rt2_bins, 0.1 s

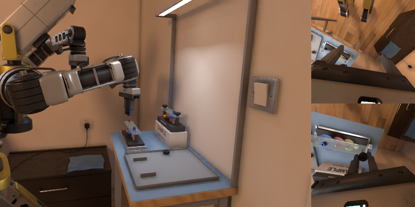R 500 47 921, 0 0 -100, -9 100 0, 24. L 292 137 1063, 0 0 -100, 0 100 0, 110. Base. Camera -40 -886 1168, 59 79 -18, 80 -59 3

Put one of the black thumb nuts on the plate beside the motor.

0 128 127 123 128 128 128 254 128 128 128 128 128 128 0 128 128 128
